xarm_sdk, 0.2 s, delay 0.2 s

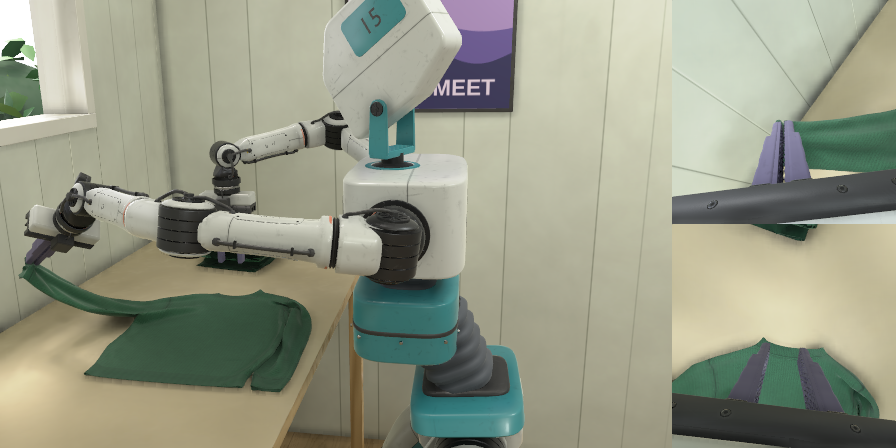R 504 -285 898, 0 0 -100, -100 -1 0, 39. L 807 45 989, 76 -33 -56, -59 -70 -40, 3. Base. Camera -57 1191 1379, 19 -95 -25, -98 -19 -2
right.set_servo_cartesian([503.5, -285.3, 897.5, -179.9, -0.2, -89.6])
right.set_gripper_position(262)
left.set_servo_cartesian([807.2, 44.7, 988.7, -144.5, -46.6, -67.8])
left.set_gripper_position(23)
base.move(0.0, 0.0, 0.0)

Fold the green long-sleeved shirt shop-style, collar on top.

left.set_servo_cartesian([766.3, 49.9, 1005.5, -148.4, -38.5, -75.3])
left.set_gripper_position(0)
base.move(0.0, -0.1, 0.0)
